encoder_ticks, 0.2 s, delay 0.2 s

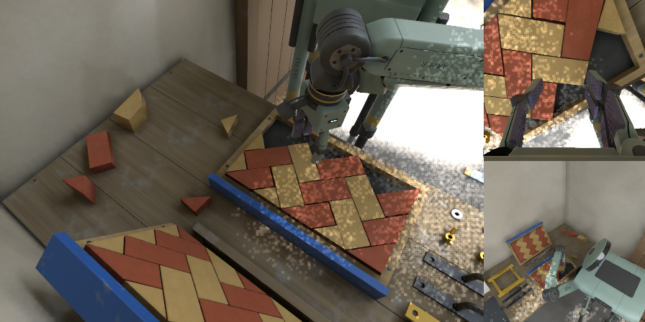R joints -80 114 51 137 46 96 -19, 468 -7 949, 0 0 -100, -75 -66 0, 64. Torso joints 548. Base. Camera 860 20 1454, -48 -23 -84, -42 91 -1
1138,3339,2625,3601,2568,3144,1830,64,548,0,0,2048

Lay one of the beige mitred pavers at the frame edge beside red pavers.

1463,3348,2691,3536,2613,3142,1450,64,547,0,0,2048
